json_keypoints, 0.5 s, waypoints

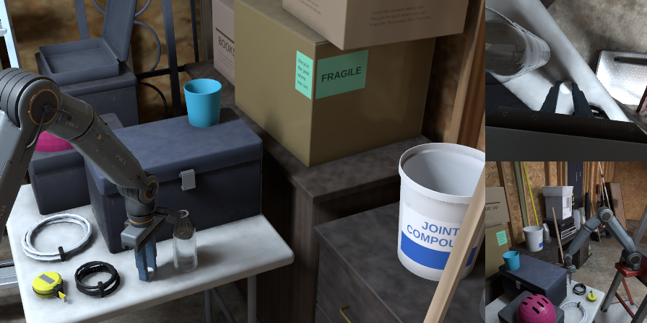R 576 -115 755, 1 0 -100, -100 6 -1, 30. Camera -519 -808 1854, 80 31 -51, 36 -93 -1
{"arm": {"points": [575.3, -114.8, 875.1, 601.4, -116.0, 755.3, 551.0, -113.1, 754.9]}}

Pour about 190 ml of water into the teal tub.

{"arm": {"points": [574.5, -113.7, 873.9, 608.9, -115.9, 754.3, 542.6, -112.2, 753.6]}}
